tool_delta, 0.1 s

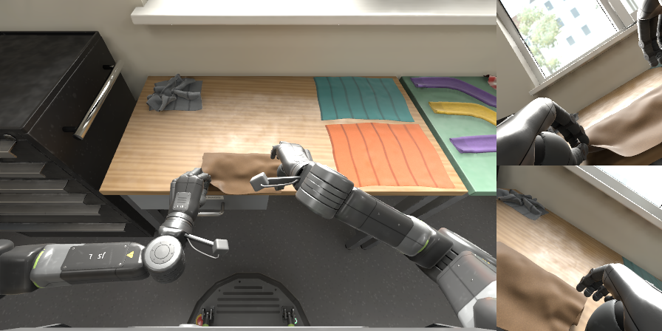R 74 481 310, -16 96 21, -2 -22 98, 70, tips 15 4 124, 21 89 125, 4 89 125, -12 90 122, -28 90 109. L -113 517 292, 14 73 66, 0 67 -74, 0, tips 15 -45 122, 21 -55 125, 5 -55 124, -13 -52 122, -27 -53 109. Base. Head 0 52. Camera 1337, 0 83 56, 100 0 0

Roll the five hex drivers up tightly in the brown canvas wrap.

R501482514494500500500t500500500i500500500r500500500l500502499 L500500500t502488495i499511496m500502499r500499500l500500500 B500500500 E499500
